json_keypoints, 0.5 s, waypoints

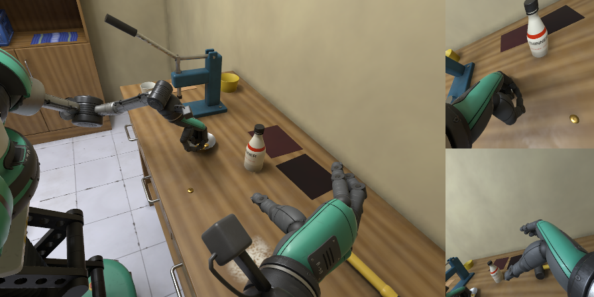R 515 -359 1188, 38 87 -32, 90 -25 36, 96, tips 15 -12 123, 21 106 124, 4 106 125, -13 107 122, -28 104 102. L 525 86 904, -9 -22 -97, -95 -26 15, 0, tips 17 -40 107, 19 -52 108, 7 -44 74, -9 -40 66, -22 -39 59. Camera 300 -540 1454, 36 69 -63, 91 -42 5
{"right": {"points": [469.9, -463.0, 1226.1, 462.8, -343.9, 1166.8, 567.0, -373.4, 1208.5], "thumb": [14.9, -12.0, 123.1], "index": [21.1, 105.6, 124.2], "middle": [3.9, 106.3, 125.3], "ring": [-12.6, 106.7, 121.6], "little": [-28.1, 104.4, 102.2]}, "left": {"points": [535.8, 112.9, 1020.2, 515.6, 83.7, 905.1, 534.7, 88.9, 902.2], "thumb": [17.2, -39.8, 106.8], "index": [19.0, -52.2, 108.4], "middle": [6.7, -43.7, 74.1], "ring": [-9.5, -40.2, 65.8], "little": [-21.6, -38.8, 59.1]}}

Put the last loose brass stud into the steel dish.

{"right": {"points": [470.1, -463.1, 1225.8, 463.0, -344.0, 1166.5, 567.2, -373.5, 1208.2]}, "left": {"points": [454.7, 51.8, 991.6, 446.5, 3.4, 880.7, 481.1, 12.4, 879.9], "thumb": [17.1, -25.5, 106.8], "index": [17.0, -68.2, 107.8], "middle": [6.6, -43.8, 74.3], "ring": [-9.5, -40.2, 66.0], "little": [-21.5, -38.8, 59.1]}}
